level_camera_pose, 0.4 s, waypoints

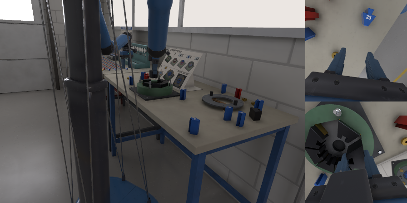R 24 271 1356, 0 100 0, -9 0 100, 37. L -193 275 1536, 0 100 0, -75 -1 -67, 48. Base. Camera 402, 1 34 94, 100 -4 0
R506568589500600500491500600037 L452569634500600500425499433048 B500500500

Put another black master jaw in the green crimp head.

R506573589500600500490500600026 L452569634500600499425499433048
